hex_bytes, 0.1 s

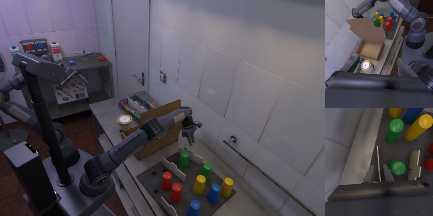R 244 921 957, 30 93 -20, -54 0 -84, 26. L -451 612 1044, 74 66 -17, -52 40 -75, 110. Base. Camera 1982, 3 57 82, 100 -6 0

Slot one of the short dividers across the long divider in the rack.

7E57FC8488087FA818C39800800800800800800000800800800
